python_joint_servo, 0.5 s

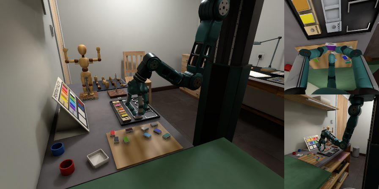R joints 8 9 115 -14 -90 -139, 466 -44 869, 8 22 -97, -67 74 11, 17, tips 0 -22 152, 17 10 152, -7 4 148. Torso joints 685. Base. Camera 795 501 1215, -50 -78 -37, -84 54 -1
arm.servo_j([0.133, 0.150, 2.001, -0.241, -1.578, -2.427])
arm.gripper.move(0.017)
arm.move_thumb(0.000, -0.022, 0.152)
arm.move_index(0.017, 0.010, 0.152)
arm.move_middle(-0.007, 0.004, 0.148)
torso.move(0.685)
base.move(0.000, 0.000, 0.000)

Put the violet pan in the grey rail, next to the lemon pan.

arm.servo_j([0.390, 0.110, 1.981, -0.026, -1.472, -2.757])
arm.gripper.move(0.003)
arm.move_thumb(0.000, -0.014, 0.149)
arm.move_index(0.007, 0.004, 0.147)
arm.move_middle(-0.007, 0.004, 0.147)
